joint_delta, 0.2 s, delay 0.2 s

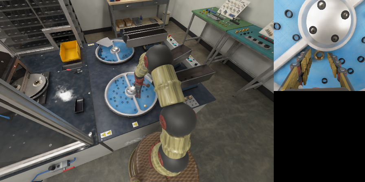R joints 5 24 35 89 -1 32 -59, 592 -50 27, -1 -1 -100, 81 -59 0, 45. Torso joints 263. Base. Camera 48 167 902, 55 -19 -82, -33 -94 0

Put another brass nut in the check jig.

R502500501501506498493478 B500500500
